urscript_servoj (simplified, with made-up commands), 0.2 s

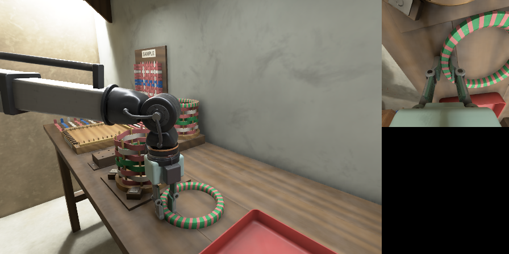R joints 47 83 162 162 0 -83 -127, 580 -571 19, 0 0 -100, 98 -17 0, 18. Torso joints 649. Base. Camera 364 -893 327, 65 71 -28, 74 -67 0
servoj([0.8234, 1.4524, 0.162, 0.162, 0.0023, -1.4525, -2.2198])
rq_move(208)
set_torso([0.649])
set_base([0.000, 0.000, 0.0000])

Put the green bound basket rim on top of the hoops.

servoj([0.8224, 1.5031, 0.160, 0.160, 0.0029, -1.5023, -2.2196])
rq_move(255)
